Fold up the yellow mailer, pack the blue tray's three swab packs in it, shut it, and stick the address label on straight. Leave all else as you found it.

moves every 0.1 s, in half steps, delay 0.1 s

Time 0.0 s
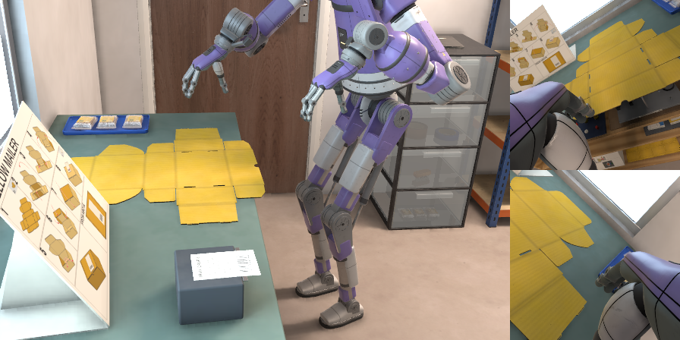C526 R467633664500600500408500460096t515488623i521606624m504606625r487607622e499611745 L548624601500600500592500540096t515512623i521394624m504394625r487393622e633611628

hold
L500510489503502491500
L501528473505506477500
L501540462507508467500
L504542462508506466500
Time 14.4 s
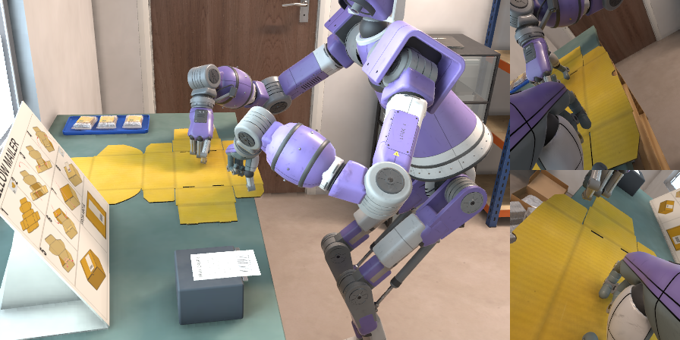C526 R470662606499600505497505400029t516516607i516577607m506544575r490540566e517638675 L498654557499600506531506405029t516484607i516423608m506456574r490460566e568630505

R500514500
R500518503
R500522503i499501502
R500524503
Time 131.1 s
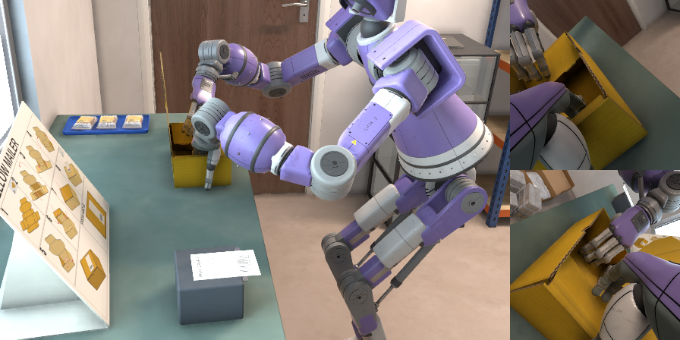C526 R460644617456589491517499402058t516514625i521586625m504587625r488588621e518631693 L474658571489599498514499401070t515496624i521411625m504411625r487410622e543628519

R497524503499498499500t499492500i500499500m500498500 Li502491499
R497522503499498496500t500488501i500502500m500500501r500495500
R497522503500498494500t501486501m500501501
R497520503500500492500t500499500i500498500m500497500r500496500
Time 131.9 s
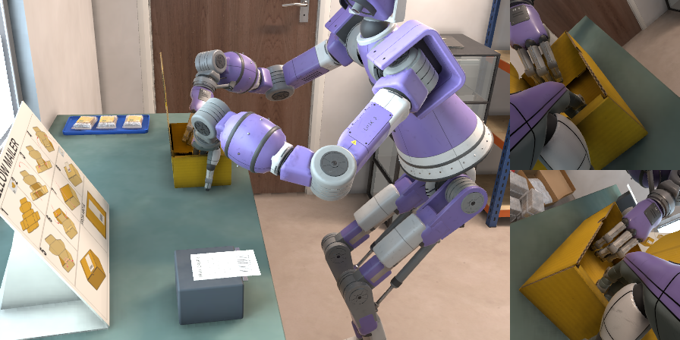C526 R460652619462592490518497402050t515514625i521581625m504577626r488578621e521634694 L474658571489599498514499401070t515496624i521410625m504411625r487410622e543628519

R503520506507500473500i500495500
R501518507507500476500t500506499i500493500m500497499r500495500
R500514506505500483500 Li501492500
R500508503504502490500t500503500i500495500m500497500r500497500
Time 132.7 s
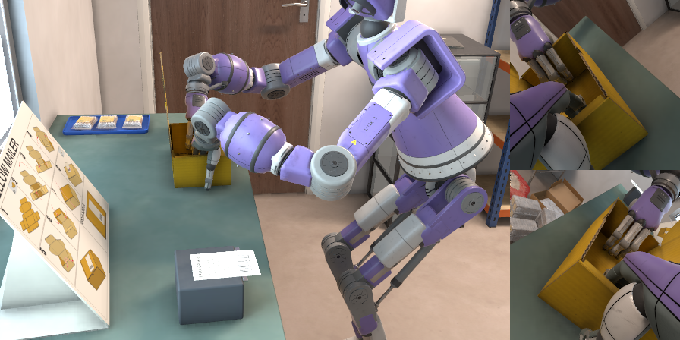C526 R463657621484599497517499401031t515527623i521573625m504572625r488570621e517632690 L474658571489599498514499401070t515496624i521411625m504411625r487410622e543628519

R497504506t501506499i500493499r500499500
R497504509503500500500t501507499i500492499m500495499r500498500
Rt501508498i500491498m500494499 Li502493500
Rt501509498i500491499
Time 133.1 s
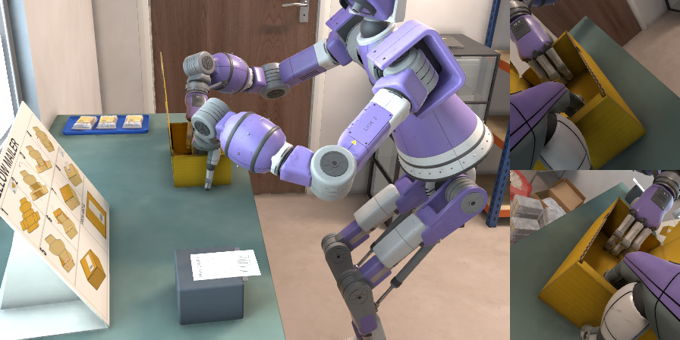C526 R463657621484599498517501401026t516530623i521571625m504570625r488569621e517631689 L474658571489599498514499401071t515496624i521408625m504411625r487410622e543628519

R497504503503500500500t501511497i500490498m500494499r500498500
Rt501513497i500490498 Li502497500
Rt501514496i500489498m501493499r500498499
R496504504503502500500t501515495i500488497m501493498r500497499 Li501498501
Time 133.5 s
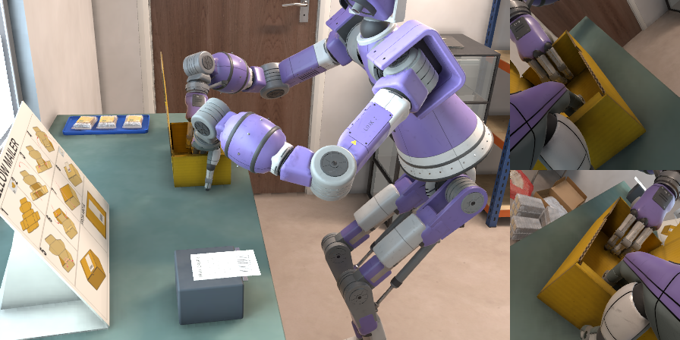C526 R463657621484599499517502401025t516530623i521570625m503569625r488568622e516631689 L474658571489599498514500401072t515496624i521407625m504411625r487410622e543628519

Rt501516495
Li501499500
Rt501519494i499486497m500492498
R497504503499500499500 Li502499500
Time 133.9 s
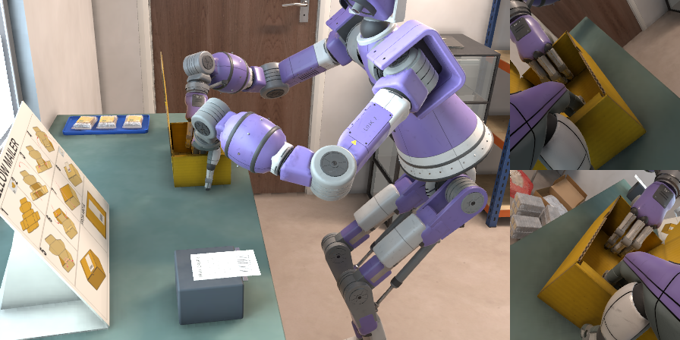C526 R463657622484599500516503401021t516531623i521568625m504568625r488567621e516631689 L474658572489599498514500401071t515496624i521408626m504411625r487410622e543628519

R497502503490500499500t501520493i499486497m500492498r500498500 Li502500500
R497502503483500497500t502521492i500486496m500492498r500498500
R497500503479500496500t502522491i500486496m500492498r500498500 Li501500500
R497498500479500496500t502522491i499487496m500492498r500497500 Li501501501
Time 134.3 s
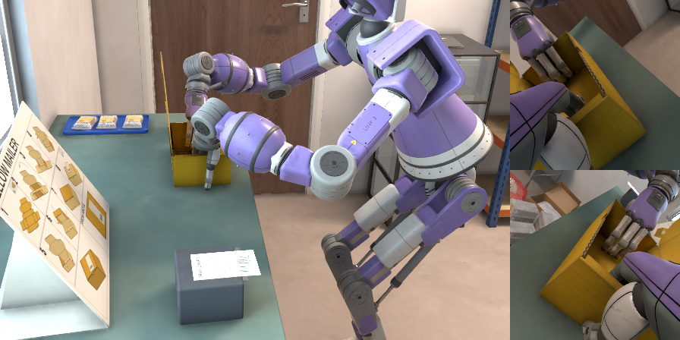C526 R463657623485599492516495401012t515535622i521563625m504563624r488564621e518632691 L474658572489599498514500401071t515496624i521409625m504411625r487410622e543628519

R499496499479500496500t503522491i499487496m501493498
R499496499479500496500t503524490i499488496m501494498r500497499
R497496497480498497500t503525489i500489496m500493498r500497499
R499496496483498497500t504526488i500489496
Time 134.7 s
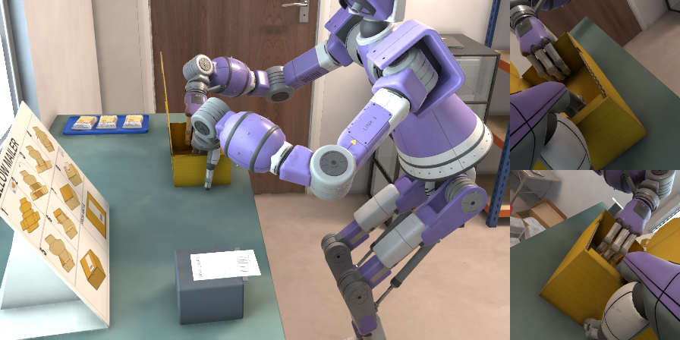C526 R463657624488597478515480403004t515538622i520557624m505558624r488561620e521635693 L474658572489599498514500401070t515496624i521410625m504411625r487410622e543628519

R499496493490500499500t504527487i500487495m500492497 Li501501501
Rt504528487
Rr500498500
Rt504528486
hold
Rr501497499
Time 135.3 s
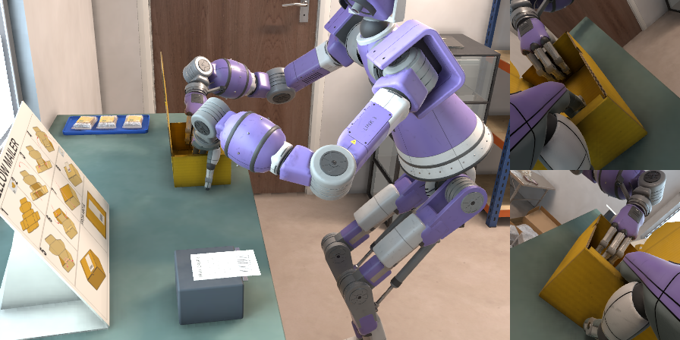C526 R463657624489596473515475404004t515538622i521557624m504558624r488560621e522636693 L474658572489599498514500401070t515496624i521410626m504411625r487410622e543628519

R499498493t503522490i499491496m500494497
R499504493t502517494i499494498m500495498r500498500 Li502501500
R499510493t502514495i499496498m500496498r500499500
R499516493t502511496i499497499 Li502502500
R497522492t502510497i500498500m501497499
R497526492t502508498
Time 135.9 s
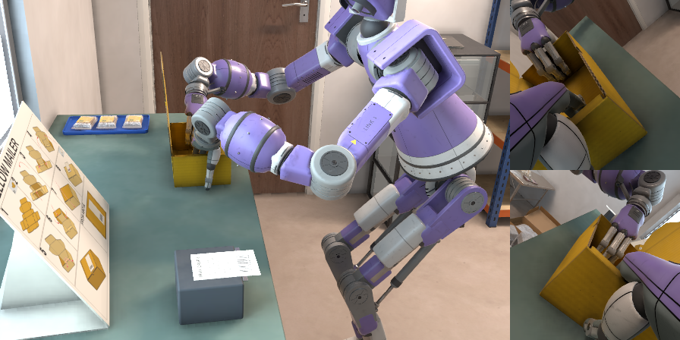C526 R463657624488595472516474405005t515538622i521558624m504558624r488560621e522636693 L474658572489599498514499401070t515496624i521410625m504411625r487410622e543628519

R499528493t502507498i500498499 L501530496
R499524493i500499499m500498499 Li501503501
R499528493t501508498i500497499
R499532493t501507498 Li502503501
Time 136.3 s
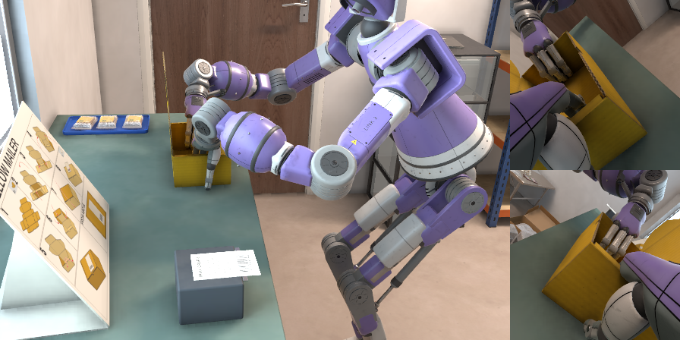C526 R463659623488595473515475405005t515537622i521558624m504558624r488560621e523637693 L474658572489599498514499401070t515496624i521410625m504411625r487410622e543628519

R499534493
R499536493 Li502503501
R499536493i500498499m500498500 L501532496
Rt502506499 Li502504502
R499538493 Li503504502
Rm500498499
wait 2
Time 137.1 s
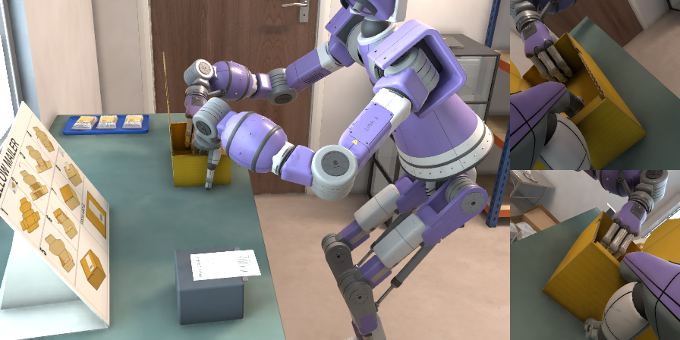C526 R463659623487595473515475404005t514538621i521558624m504559625r488560621e523637693 L474658572489599498514500401070t515496624i520410626m504411625r487410622e543628519

R499526493t501503500i500498500m500499500r500499500 Li503504500
R501512493499498499500t500501500i500499500m500499500r500499500
R504488496497498509500t500499500i500501500m500501500r500501500
R511460500497498520500t500499500i500502500m500502500r500502500 Li503504501
R513438504497496525500t501499499i500503500m500503500r500503500 L503530494
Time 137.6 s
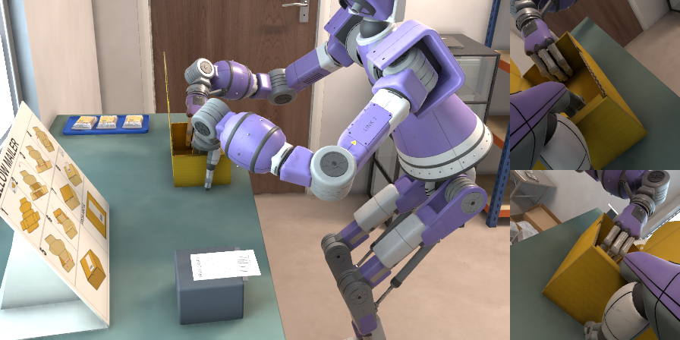C526 R463657623484595473517476404009t514535622i521558624m504559625r488561621e523637693 L474658572489599499514500401070t515496624i521410625m504411625r487410622e543628519

R514434506499496527500t501499499i500503500m500503500r500504500
R510436507500498525500t500498500i500503500m500503500
R510436510499502524500t500496501i500504500m500505500r500503500 Li502505501
R507440515493510510500t500489502i500510501m500510500r500508500
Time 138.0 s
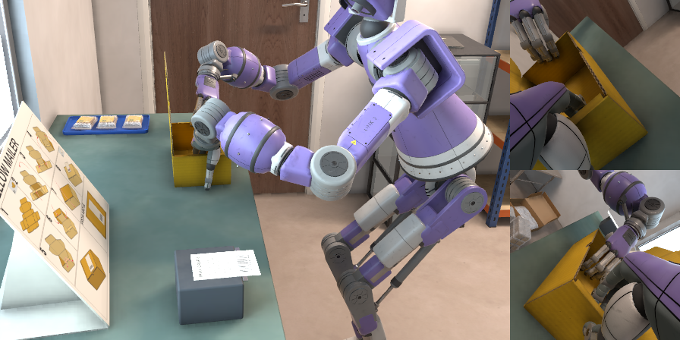C526 R466643625466590473523480405014t514533622i521562624m504563625r488565621e525635699 L474658572489599498514500401070t515496624i522410625m504411625r487410622e543628519

R500448523486518494500t501483502i500515501m500514500r500512500 Li502506501
R495460523483522483500t501485502i500513501m500512501r500512500 Li501506501
R493472521484522479500i500508500m500507500r500508500
R492478520483522478500m500503500
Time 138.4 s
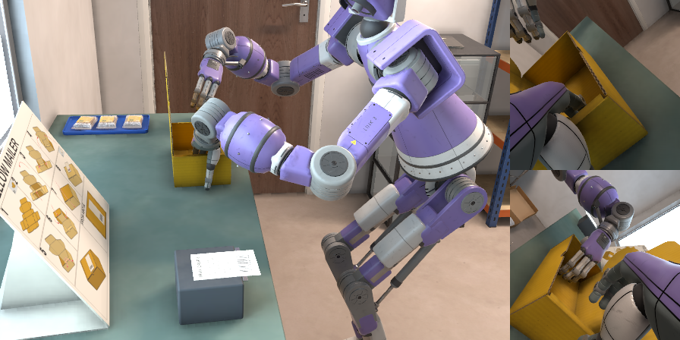C526 R466632629466589469509470405046t515517624i521577626m504577625r488578621e527633704 L474658572489599498514500401070t515496624i522410625m504411625r487410622e543628519

R490482521483524475500
R486490526486524478500
R483500528488524477500
R482504527488526477500
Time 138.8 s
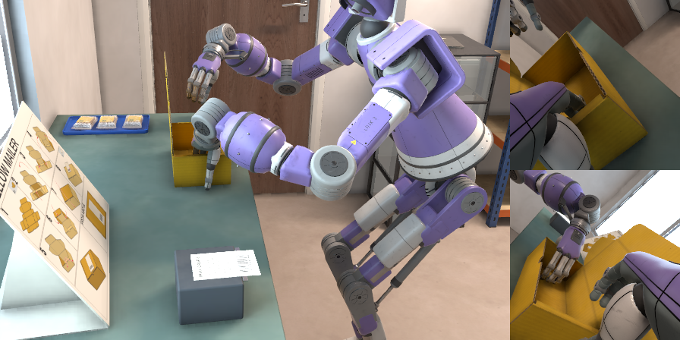C526 R465628634475590463487459410049t515515625i521579625m504579625r488580621e529633706 L474658572489599498514500401070t515496624i521410625m504411625r487410622e543628519

R481504529488526477500 Li501506501
R483506528488524477500
R483504528488524477500
R482504530488526477500
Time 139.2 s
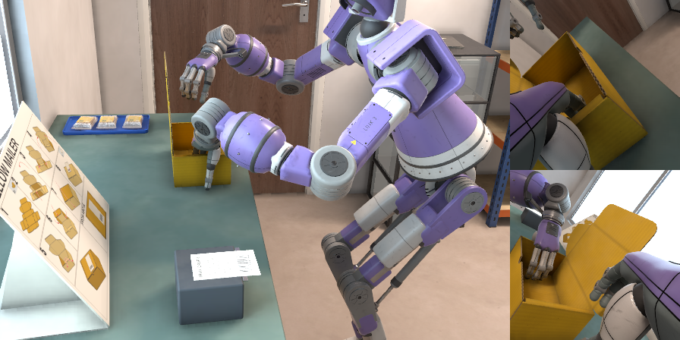C526 R462629640483590459463456418049t515515625i521579625m504579625r488580621e532634709 L474658572489599498514500401070t515496624i521410625m504411625r487410622e543628519

R482504530488526477500
R480504526490524476500
R479504521490526476500 Li501506501
R476502516493526476500
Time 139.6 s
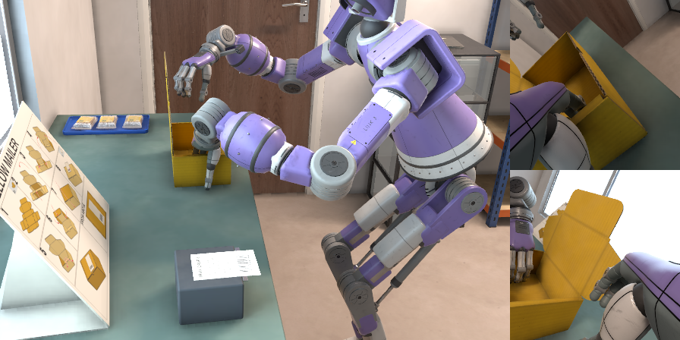C526 R459629646491588454441458431049t515515625i521579625m504579625r488580621e534633711 L474658572489599498514500401070t515496624i521410625m504411625r487410622e543628519

R476500510494526477500
R473498505495526476500
R470496499497526477500
R469496495498526476500
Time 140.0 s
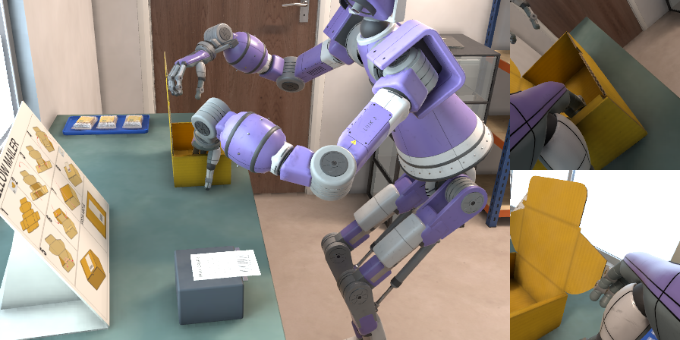C526 R454629648497587451422467446049t515515625i521579625m504579625r488580621e533632711 L474658572489599498514500401070t515496624i521410625m504411625r487410622e543628519

R467494493498526476500 Li502507501
R467494493498526476500
R469494492500526477500
R470496490498528476500
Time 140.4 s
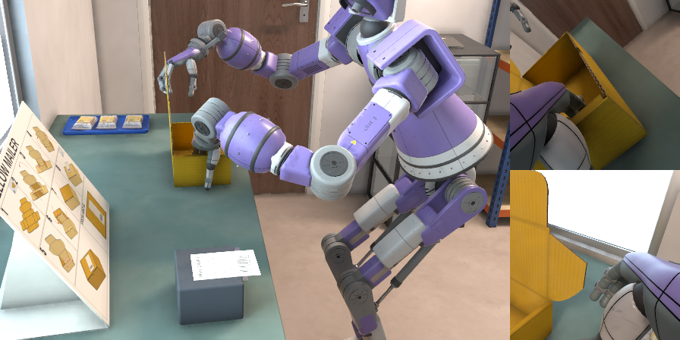C526 R448627647503586450409481463049t515515625i521579625m504579625r488580621e527629708 L474658572489599498514500401070t515496624i521411625m504411625r487410622e543628519

R470496485498526476500
R474498472500524477500
R481500459500520483500
R494504449500512489500
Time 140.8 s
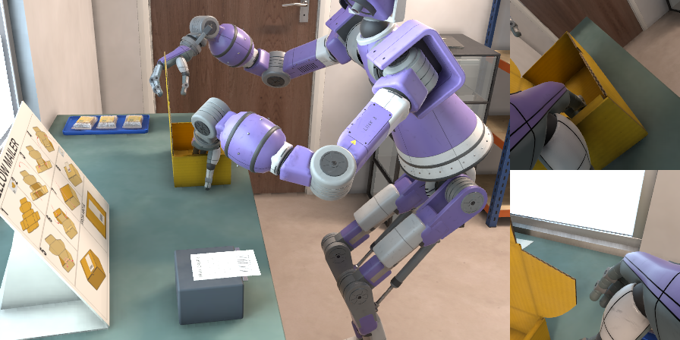C526 R443626642508585448402497480049t515515625i521579625m504579625r488580621e520626703 L474658572489599498514500401070t515496624i521411625m504411625r487410622e543628519

R506506448
R529506464
R551504485500500503500
R562502491503500508500 Li501507501
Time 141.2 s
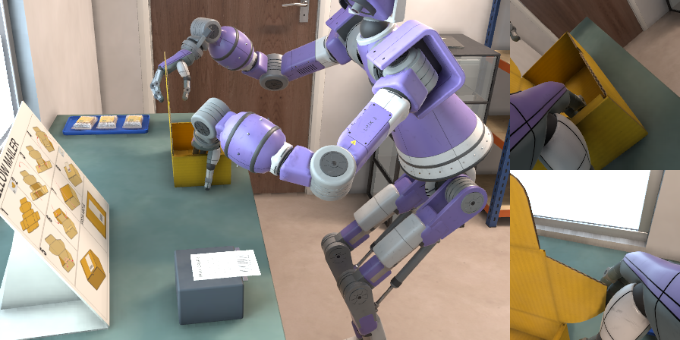C526 R447627634509585448401500484049t515515625i521579625m504579625r488580621e518627698 L474658572489599499514500401070t515496624i521411625m504411625r487410622e543628519

R563504481504500513500
R559506465507500518500 Li501506501
R552508458510500521500
R540508453510498521500i500496500
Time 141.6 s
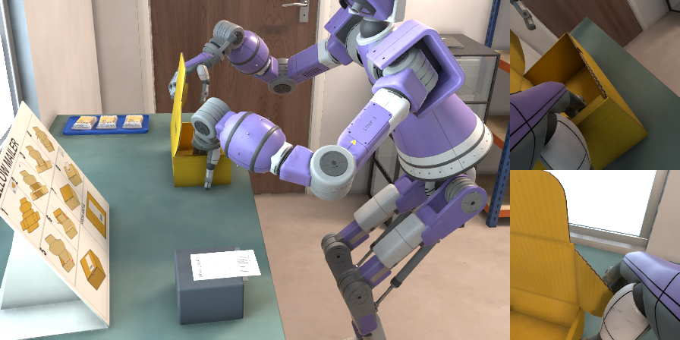C526 R460627629498588452402489485051t515515625i520583625m504579625r488580621e525631703 L474658572489599499514500401070t515496624i521411626m504411625r487410622e543628519

R526506453510498518500i501495500
R514504469507500513500
R503502489i502495500
R503502511500498500500
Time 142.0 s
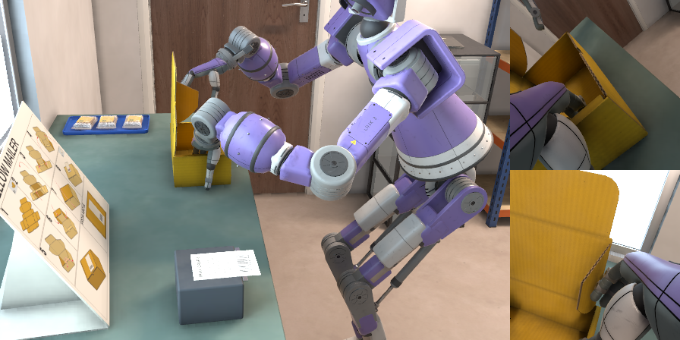C526 R464628623487589457403479485049t515515625i520579625m504579625r488580621e526634700 L474658572489599499514500401070t515496624i521411626m504411625r487410622e543628519

R507502527
R512502537
R517502539501500499500 Li501506500
R532500542504500496500i500500501
